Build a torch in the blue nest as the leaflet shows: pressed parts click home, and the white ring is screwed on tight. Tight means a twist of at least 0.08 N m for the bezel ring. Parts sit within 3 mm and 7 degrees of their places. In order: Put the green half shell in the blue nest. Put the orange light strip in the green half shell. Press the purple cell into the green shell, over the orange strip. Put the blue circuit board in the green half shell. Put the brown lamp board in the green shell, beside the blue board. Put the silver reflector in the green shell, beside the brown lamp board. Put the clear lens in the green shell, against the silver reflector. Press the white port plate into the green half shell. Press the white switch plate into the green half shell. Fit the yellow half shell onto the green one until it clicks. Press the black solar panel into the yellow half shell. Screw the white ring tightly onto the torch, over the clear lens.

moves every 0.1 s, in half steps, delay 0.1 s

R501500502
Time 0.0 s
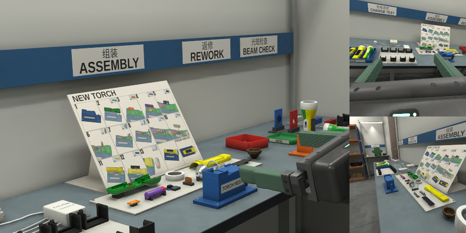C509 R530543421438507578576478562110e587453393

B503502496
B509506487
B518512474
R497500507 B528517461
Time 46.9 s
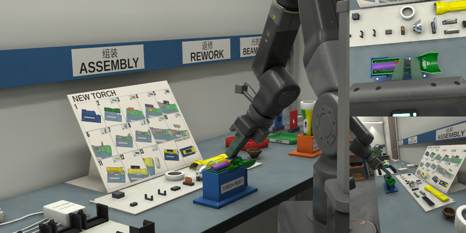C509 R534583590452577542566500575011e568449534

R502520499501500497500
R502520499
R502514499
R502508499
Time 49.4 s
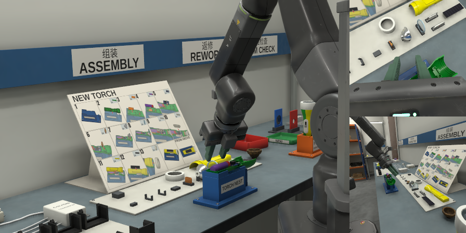C509 R523587598484578560594494533032e551453535

R477512517506540498500
R478512514506538498500
R481512515507538500500
R482512513507538500500
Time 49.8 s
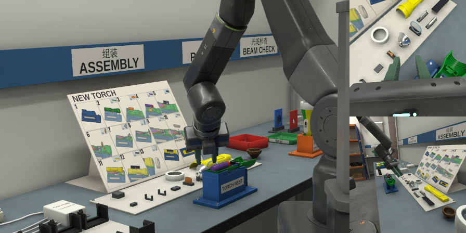C509 R518591602504576565600492503032e541458538

R480512513507538500500
R480514513508538502500
R480514513508538502500
R480514513510538501500
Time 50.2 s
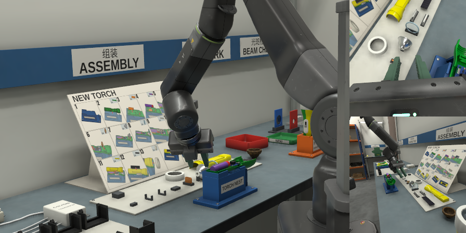C509 R513594605523573565596493474032e531466542

R481512512510538501500
R483512511508538502500
R484512508509534504500
R485510507508532502500
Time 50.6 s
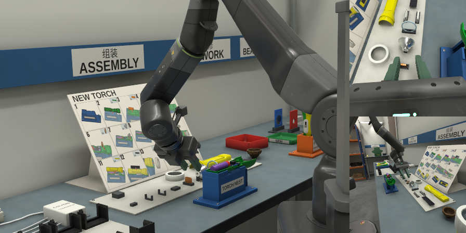C509 R509597608541569560585496447032e523474546

R490506504506522501500
hold
hold
R503500501
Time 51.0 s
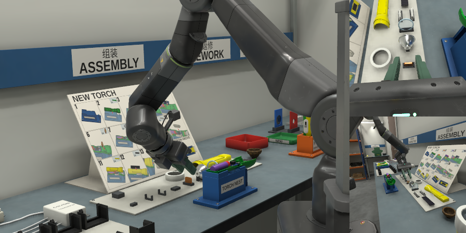C509 R506599609549567556575500434032e519480548

R504508502
R508518505
R507520503
R503516501
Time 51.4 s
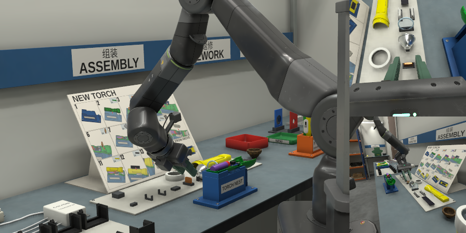C509 R507601610549567556575500434032e519481549

R502508499
R502504499
hold
hold
